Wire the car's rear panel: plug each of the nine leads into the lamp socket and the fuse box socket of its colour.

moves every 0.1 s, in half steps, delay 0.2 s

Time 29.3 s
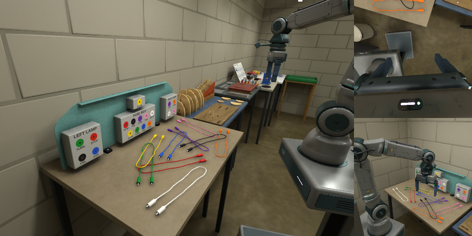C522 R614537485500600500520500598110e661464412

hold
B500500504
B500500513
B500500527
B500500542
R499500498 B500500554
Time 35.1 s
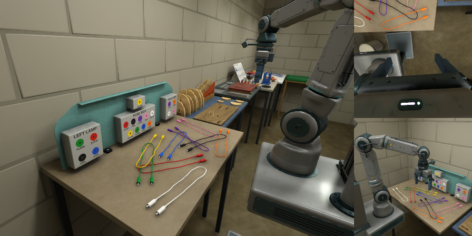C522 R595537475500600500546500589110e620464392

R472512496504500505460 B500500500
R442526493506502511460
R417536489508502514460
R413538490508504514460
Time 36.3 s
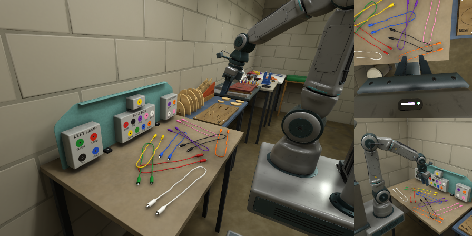C522 R553555471475596515551500586030e615463397

R403540488510502517500
R408538491509502518500
R416534491508502517500
R427530492508502514500
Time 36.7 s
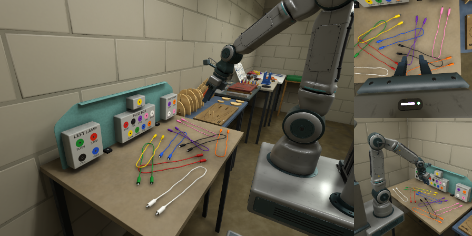C522 R533563469465591522552499585030e607463402

R454518495506502508500
hold
hold
hold
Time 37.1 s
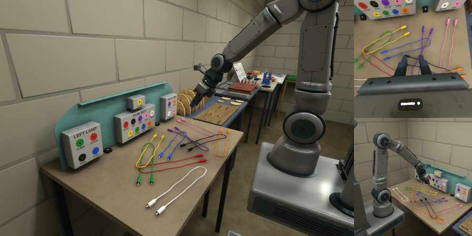C522 R520569468458587527554500584030e598464407

hold
R478516507500512500500
R458530514500524500500
R440542520500534500500
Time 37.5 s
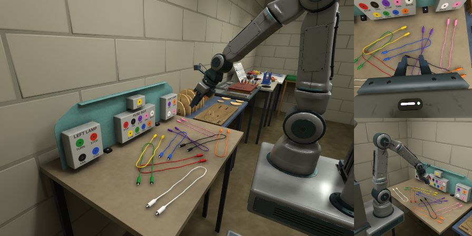C522 R520568468458587527554500584030e598464407

R438542521500540500500
R437544520500548500500
R431550522500558500500
R426554525503566500500
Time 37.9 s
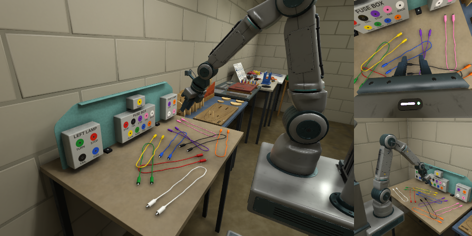C522 R509576472466587536573500569030e583467410

R425554526503568500500
R425554526501570502500
R425558526501570502500
R424564525501566502500
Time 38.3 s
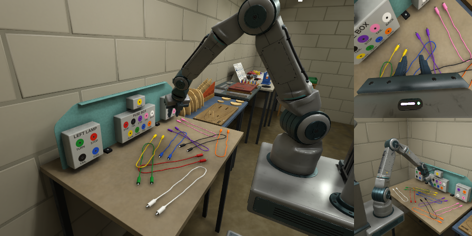C522 R494587477485587547595499531030e556479402

R424566522501560502500
R433566520500550500500
R448560517500534500500
R466548511500516500500
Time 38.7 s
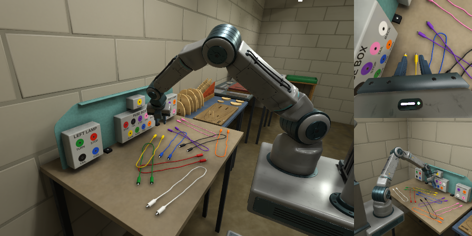C522 R479600482507587549599500487030e532501399

R484524505501506502500
hold
hold
hold
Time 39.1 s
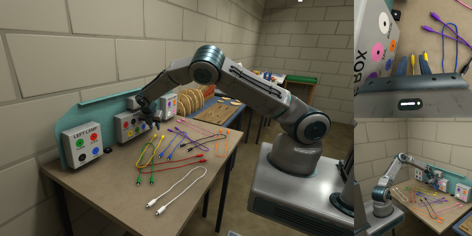C522 R473608484513587548597500475030e523515403

hold
hold
R498524504500484500503
R496546505500470500500
R499560506500470500500
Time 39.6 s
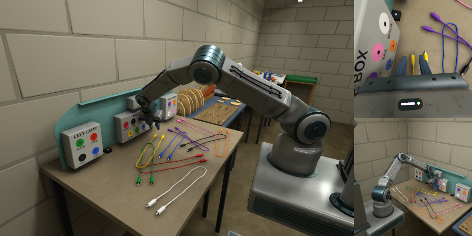C522 R473608484513586549597500475030e523515403

R498554504498480501500
R498544501
R500534500
hold
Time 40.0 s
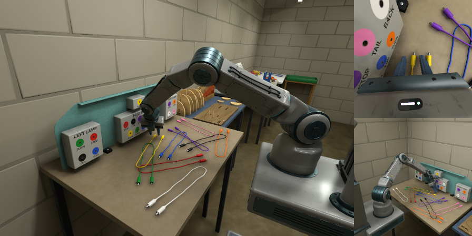C522 R473618484504587550600500492033e522517404

R502514499500500500468
hold
hold
hold
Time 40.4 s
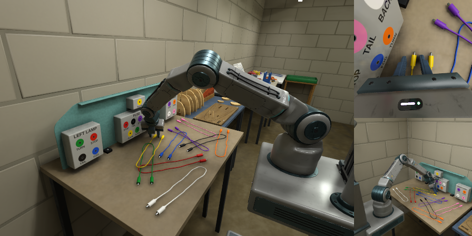C522 R473620485503586550600501494030e521519405

hold
hold
R500514500499500498511
hold
